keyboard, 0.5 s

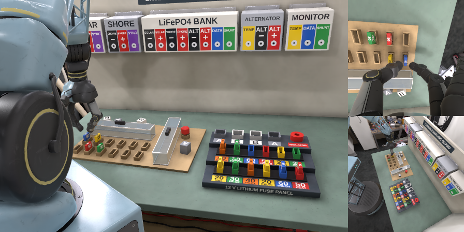R -348 453 964, -6 100 1, -96 -6 29, 16, tips 0 -21 176, 30 125 157, 0 18 178, -30 119 162. Camera 527, -3 41 91, 100 6 0

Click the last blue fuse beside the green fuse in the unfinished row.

> a1 f4
